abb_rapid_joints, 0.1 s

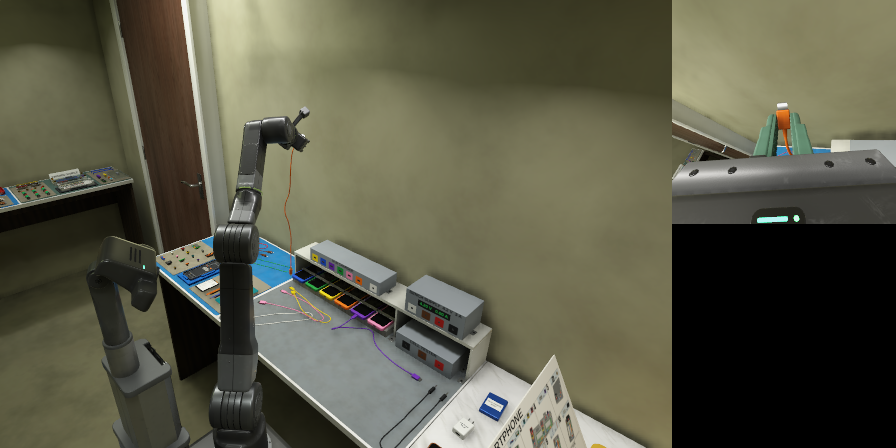R joints -41 25 19 -8 66 39, 598 340 664, 79 50 -35, 29 -81 -51, 15. Torso joints 324. Base. Camera -330 -733 1013, 65 63 -43, 70 -72 1
MoveAbsJ [-40.8,25.5,19.1,-8.4,66.2,39.2], vmax, fine, tool0;
g_MoveTo 14.8;
Set_torso [324.2];
Set_base [0.0,0.0,0.0];

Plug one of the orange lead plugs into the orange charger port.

g_MoveTo 0.2;
Set_base [0.2,0.0,0.0];
